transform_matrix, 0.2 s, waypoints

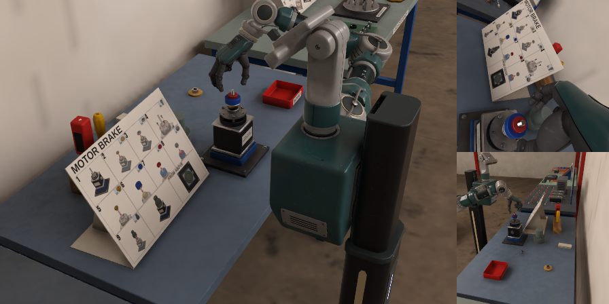R 434 -317 1016, 1 1 -100, 61 79 1, 58, tips 14 10 124, 24 83 126, 6 83 125, -10 40 66, -21 39 59. Base. Camera -279 973 1803, 40 -71 -57, -88 -48 -2
matrix: -0.790 0.613 0.011 0.434 0.613 0.790 0.005 -0.317 -0.005 0.011 -1.000 1.016; gripper: 0.058; thumb: 0.014 0.010 0.124; index: 0.024 0.083 0.126; middle: 0.006 0.083 0.125; ring: -0.010 0.040 0.066; little: -0.021 0.039 0.059
base: 0.000 0.000 0.000

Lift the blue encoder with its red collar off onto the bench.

matrix: -0.793 0.609 0.011 0.432 0.609 0.793 0.004 -0.315 -0.006 0.010 -1.000 1.016; thumb: 0.015 0.009 0.124
